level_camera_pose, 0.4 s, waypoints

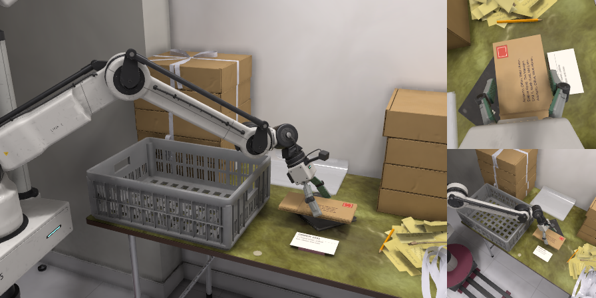R 300 670 1246, 50 83 -24, -42 -1 -91, 109. Base. Camera 741, 0 36 93, 100 1 0
R575667561550583476458499409109 B500500500

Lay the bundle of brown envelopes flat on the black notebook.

R580675581551583477459500409103
